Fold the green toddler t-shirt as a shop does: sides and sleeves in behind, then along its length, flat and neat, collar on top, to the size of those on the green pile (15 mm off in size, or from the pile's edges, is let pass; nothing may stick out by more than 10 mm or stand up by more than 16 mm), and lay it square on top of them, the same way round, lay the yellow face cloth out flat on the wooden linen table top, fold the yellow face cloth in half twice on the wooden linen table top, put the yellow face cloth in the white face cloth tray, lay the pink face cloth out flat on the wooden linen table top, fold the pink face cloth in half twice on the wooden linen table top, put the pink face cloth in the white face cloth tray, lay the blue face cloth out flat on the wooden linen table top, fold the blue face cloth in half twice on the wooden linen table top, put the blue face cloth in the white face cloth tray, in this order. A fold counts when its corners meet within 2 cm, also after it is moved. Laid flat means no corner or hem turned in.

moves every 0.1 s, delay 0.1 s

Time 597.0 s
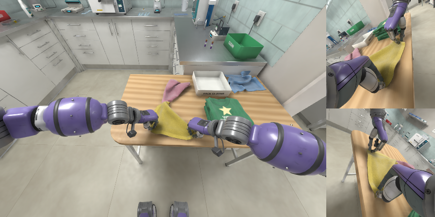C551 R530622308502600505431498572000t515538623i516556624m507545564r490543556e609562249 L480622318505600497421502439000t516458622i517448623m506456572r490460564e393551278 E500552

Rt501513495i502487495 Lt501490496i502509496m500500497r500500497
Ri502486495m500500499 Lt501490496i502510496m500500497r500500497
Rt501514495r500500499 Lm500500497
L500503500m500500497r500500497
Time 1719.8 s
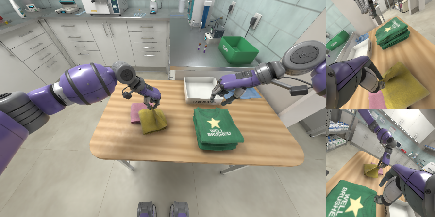C551 R549578322487599503405486526016t515525624i515569626m507544574r490540566e616529253 L481605336486599496404486475000t516461623i516445624m507455563r490457556e406552289 E500552

L510506503496500515500
L508506503496500515500
L508506503496500515500
L507506502497501513500
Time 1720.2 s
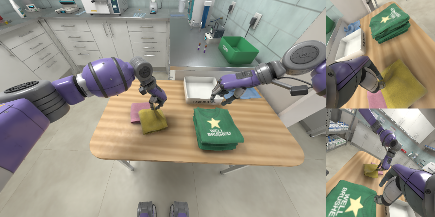C551 R549578322487599503405486526016t515525624i515569626m507544574r490540566e616529253 L483607337465593490410464476000t516461623i516445624m507455563r490457556e419549296 E500552

L507506502497501512500
L506506502497500512500
L506506502498500511500
L505506501498500510500
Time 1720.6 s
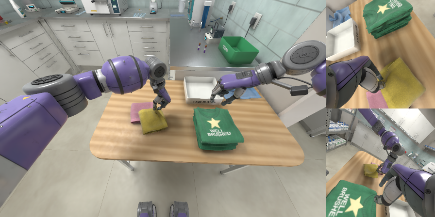C551 R549578322487599503405486526016t515525624i515569626m507544574r490540566e616529253 L485609338449585486418447479000t516461623i516446624m507455563r490457556e430548300 E500552

L504506501498500508500
L503504501498500506500
L502502501499500504500
hold
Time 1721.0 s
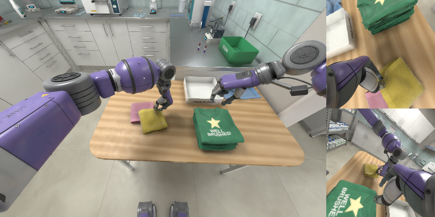C551 R549578322487599503405486526016t515525624i515569626m507544574r490540566e616529253 L487611339439578483425437481000t516461623i516446624m507455563r490457556e439547301 E500552

hold
L499502500
L499504499
L499505499
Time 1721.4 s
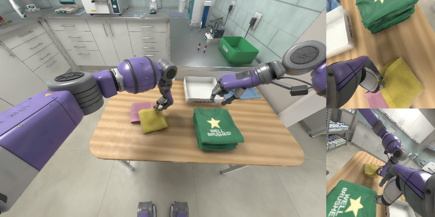C551 R549578322487599503405486526016t515525624i515569626m507544574r490540566e616529253 L487612339438576483426436481000t516461623i516446624m507455563r490457556e440547302 E500552

L499505499
L498505500
L498505499
L497503499
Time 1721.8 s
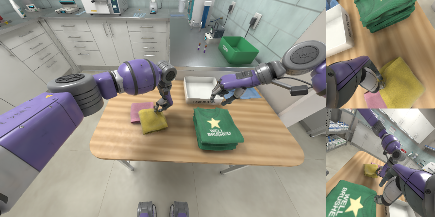C551 R549578322487599503405486526016t515525624i515569626m507544574r490540566e616529253 L486614338438577483426436481000t516461623i516446624m507455563r490457556e440548301 E500552

L497500499
L496499499
L496499499
L496499499
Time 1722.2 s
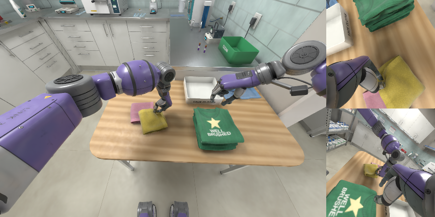C551 R549578322487599503405486526016t515525624i515569626m507544574r490540566e616529253 L485614338438577483426436481000t516461623i516446624m507455563r490457556e439549301 E500552

L496499499
L496499499e495496500
L496499499
L496499499
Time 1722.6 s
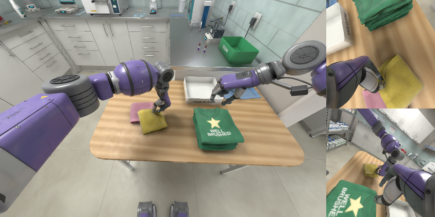C551 R549578322487599503405486526016t515525624i515569626m507544574r490540566e616529253 L484614337438577483426436481000t516461623i516446624m507455563r490457556e437548301 E500552

L497500499
L497500499
L497500499
L496500499
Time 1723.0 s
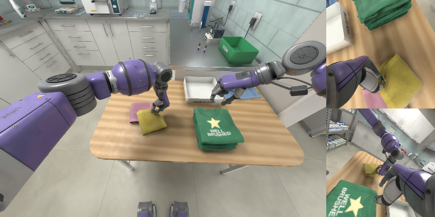C551 R549578322487599503405486526016t515525624i515569626m507544574r490540566e616529253 L482614337438577483426436481000t516461623i516446624m507455563r490457556e435548301 E500552

L496499499
L498496499
L500493500
L501492500
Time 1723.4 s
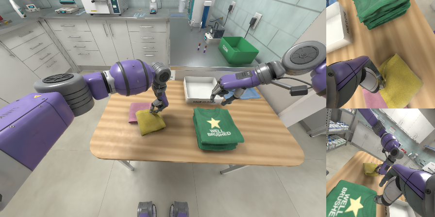C551 R549578322487599503405486526016t515525624i515569626m507544574r490540566e616529253 L481613337438577483426436481000t516461623i516446624m507455563r490457556e434548301 E500552

L500492500
L500494500
hold
hold
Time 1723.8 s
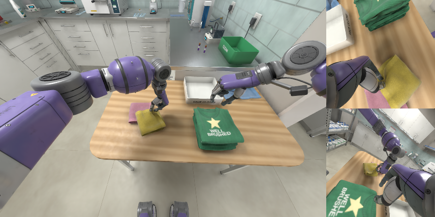C551 R549578322487599503405486526016t515525624i515569626m507544574r490540566e616529253 L481610337438577483426436481000t516461623i516446624m507455563r490457556e433546301 E500552

hold
R497500499500500501500 L499498500501500497500
R493501499501501501500 L498496499502500494500
R490501498501503501500 L496495499502500492500
R488501498500503501500 L496495499502500492500
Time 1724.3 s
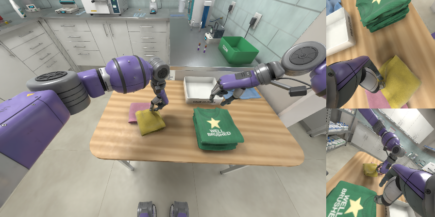C551 R548578322486599504405485527016t515525624i515569626m507544574r490540566e616529253 L481609337441579484423439480000t516461623i516446624m507455563r490457556e430546300 E500552

R488502498500504502500 L495493499503500490500
R487503498501504502500t500501500i500498500 L494493499503500489500
R486502498501504502500i500499500 L493493499503500489500
R484502498501504502500i500499500 L493493498503500488500
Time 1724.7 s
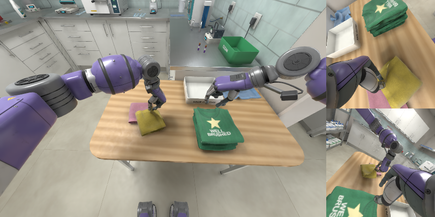C551 R543579321484599505407483532016t515525625i515569626m507544574r490540566e616529253 L479607336452587488416451478000t516461623i516445624m507455563r490457556e421547298 E500552

R483503498501504502500 L493492498503500487500
R482503497501505503500t500501500 L492492498503500486500
R482504496501505503500 L491492498503500486500e472501485
R481505496501505503500i500499500e498498505 L490492498504499485500
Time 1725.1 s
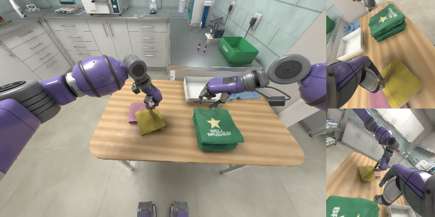C551 R536580320482598508409480537015t515526625i515568626m507544574r490540566e615530254 L477604336468594492409467476000t515461623i516445624m507455563r490457556e411548293 E500552

R481506497501505503500 L489492497504500485500
R481504499502505503500t500501500 L489492497504500485500
R481506499502505503500i500499500 L488492497503500485500
R481506500502505503500t500501500i500499500 L488493497503500485500
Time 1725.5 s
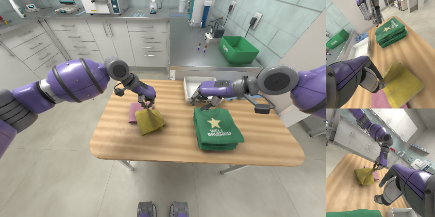C551 R528582319478597511413476543014t515526625i515567626m507544574r490540566e615530256 L474600335489599498404488475000t515460623i516445624m507455563r490457556e399549285 E500552

R481507501501505503500 L487493497504500485500
R482507502501505503500t500501500i500498500 L487494497504500484500
R483507502502505503500i500499500 L487495498504500484500
R484508503503505503500t500501500i500498500 L488496497503500485500
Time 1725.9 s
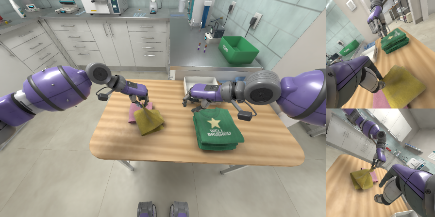C551 R520584320475596514417471549013t515527625i515566626m507544574r490540566e612531261 L469597334510599503404511475000t515460623i516445624m507455563r490457556e390551276 E500552

R484508503503505503500i499500500 L488496497504500486500
R484508503502505503500i500499500 L488496497504500486500
R485508504502504503500 L489497498503500487500
R486509504502504503500t500501500 L489498498503500487500
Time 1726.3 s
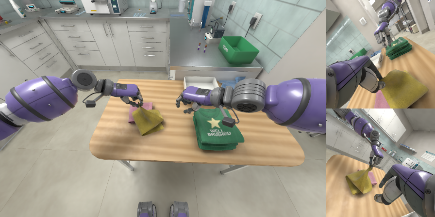C551 R513587321473594519422466553011t515528625i515565626m507544574r490540566e610536264 L465595333530595509408531476000t515460623i516445624m507455563r490457556e385554267 E500552

R488509504502504503500 L490499498503500488500
R488508503502504502500 L490499498503500489500
R489508504502504502500 L492499498502500490500
R490507504501503502500 L492500498502500491500
